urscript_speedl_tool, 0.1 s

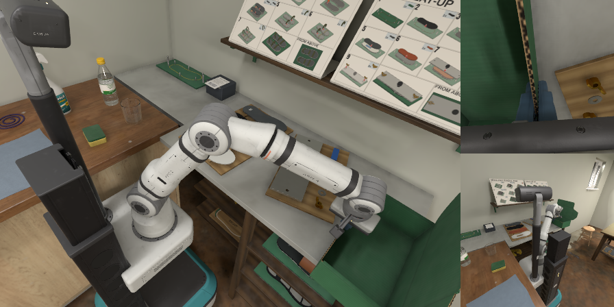R 396 638 412, 24 94 25, -73 0 69, 3. Base. Camera 711, 6 68 73, 100 -8 0

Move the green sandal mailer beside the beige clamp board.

speedl(in_tool([0.000, 0.000, 0.000, 0.01, 0.03, 0.00]), a=5)
rq_move(255)
set_base([0.000, 0.000, 0.00])
